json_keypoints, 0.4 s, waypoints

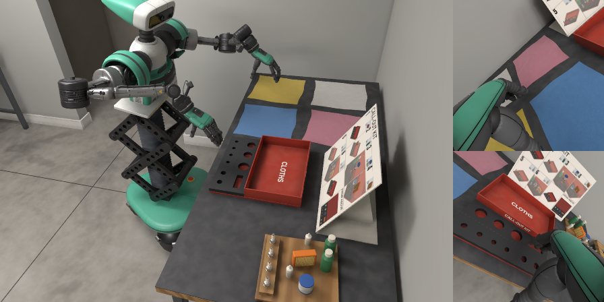R 447 -322 152, 0 0 -100, 100 0 0, 96, tips 15 -12 123, 21 106 124, 4 106 125, -13 107 122, -28 104 102. L 553 127 189, 0 0 -100, -100 0 0, 96, tips 15 12 123, 21 -106 124, 4 -106 125, -13 -107 122, -28 -104 102. Base. Camera 942 -1321 975, -30 72 -63, 94 34 -5
{"right": {"points": [447.0, -322.2, 271.8, 389.0, -322.3, 151.8, 505.0, -322.3, 151.8], "thumb": [14.9, -12.0, 123.1], "index": [21.1, 105.6, 124.2], "middle": [3.9, 106.3, 125.3], "ring": [-12.6, 106.7, 121.6], "little": [-28.1, 104.3, 102.2]}, "left": {"points": [553.2, 126.7, 308.9, 495.1, 126.6, 188.9, 611.1, 126.6, 188.9], "thumb": [15.1, 12.0, 123.1], "index": [21.1, -105.7, 124.2], "middle": [4.0, -106.2, 125.3], "ring": [-12.5, -106.9, 121.5], "little": [-28.1, -104.4, 102.2]}, "base": [0.0, 0.0, 0.000]}

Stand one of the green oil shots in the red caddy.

{"right": {"points": [447.1, -322.8, 271.7, 389.1, -322.7, 151.7, 505.1, -322.8, 151.7]}, "left": {"points": [553.2, 126.2, 309.0, 495.2, 126.3, 189.0, 611.2, 126.2, 189.0]}, "base": [-1.7, -62.9, 0.065]}
